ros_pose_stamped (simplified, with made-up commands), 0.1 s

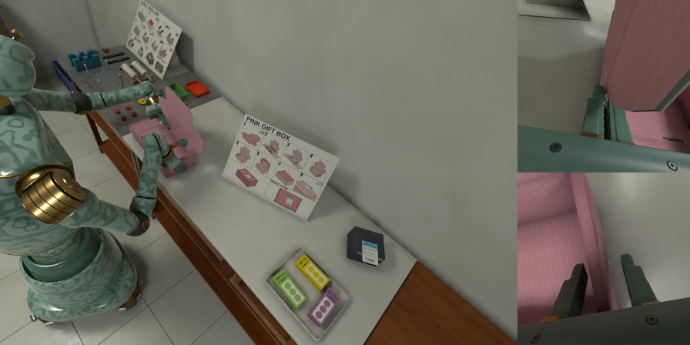R 518 -103 35, 42 -2 -91, -4 -100 0, 40. L 608 110 63, -3 -94 -35, -100 4 -2, 3. Base. Camera 122 -791 981, 53 37 -76, 71 -68 17
right_pose: {position: {x: 0.5179, y: -0.1035, z: 0.0349}, orientation: {x: 0.976, y: -0.018, z: 0.216, w: 0.004}}
right_gripper: {position: 0.0398}
left_pose: {position: {x: 0.6081, y: 0.1097, z: 0.0629}, orientation: {x: 0.566, y: -0.596, z: 0.400, w: 0.406}}
left_gripper: {position: 0.0029}
base: {forward: 0.0000, left: 0.0000, turn_left: 0.000}

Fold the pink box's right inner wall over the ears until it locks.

right_pose: {position: {x: 0.5175, y: -0.1034, z: 0.0345}, orientation: {x: 0.976, y: -0.017, z: 0.216, w: 0.004}}
left_pose: {position: {x: 0.6082, y: 0.1097, z: 0.0623}, orientation: {x: 0.566, y: -0.596, z: 0.401, w: 0.405}}
left_gripper: {position: 0.0053}
